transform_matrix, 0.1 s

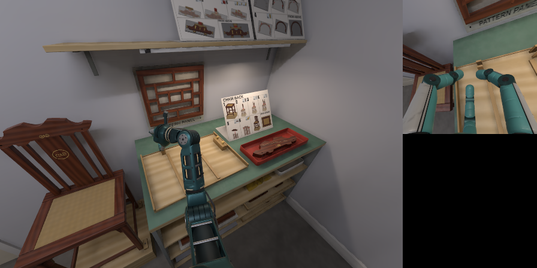R 87 649 188, -17 71 -68, 70 -40 -60, 29, tips 0 -23 153, 20 11 152, -20 11 153. Base. Head 67 36. Camera 65 81 607, 32 74 -59, 92 -39 0
matrix: 0.694 0.699 -0.173 0.087 0.577 -0.396 0.714 0.649 0.430 -0.595 -0.678 0.188; gripper: 0.029; thumb: 0.000 -0.023 0.153; index: 0.020 0.011 0.152; middle: -0.020 0.011 0.153
base: 0.000 0.000 0.000
head: 1.168 0.628

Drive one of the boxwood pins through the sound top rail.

matrix: 0.693 0.699 -0.173 0.086 0.578 -0.396 0.714 0.650 0.431 -0.595 -0.678 0.188; gripper: 0.030; thumb: 0.000 -0.024 0.152; index: 0.020 0.012 0.153; middle: -0.020 0.012 0.153
base: 0.061 0.001 0.045
head: 1.166 0.628
